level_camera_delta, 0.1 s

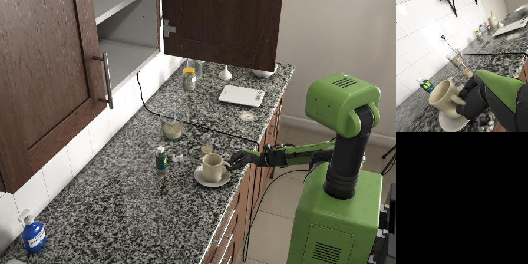R 132 1132 1371, -85 45 -28, -25 13 96, 5, tips 14 33 123, 21 51 124, 5 56 125, -13 51 122. Camera 1202, 0 57 82, 100 -1 0

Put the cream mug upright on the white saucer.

R500504499500502500495t500510497i500494498m499494497r500502500
